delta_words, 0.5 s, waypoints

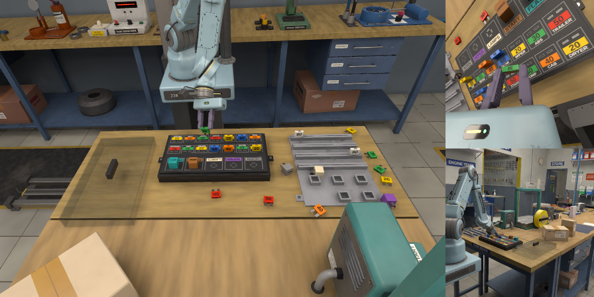R -93 535 726, -9 70 -71, -91 23 35, 26. Base. Camera 1485, -3 66 75, 100 5 0

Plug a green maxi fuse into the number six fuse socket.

R left 54 down 8 near 51 tipnear 7 ccw 15 tipleft 13 close 10 B500500500
